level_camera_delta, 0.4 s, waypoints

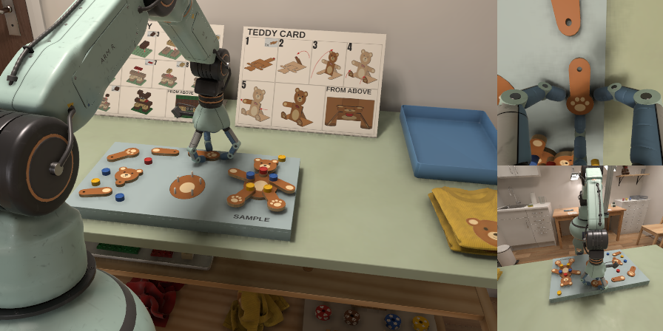R -86 624 1089, -1 100 0, 70 1 71, 46, tips 0 -31 132, 27 15 133, -27 15 133. Base. Camera 657, 1 51 86, 100 -1 0

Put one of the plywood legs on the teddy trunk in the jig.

R500502500500500500491t500504500i496498500m504498500 B500500500
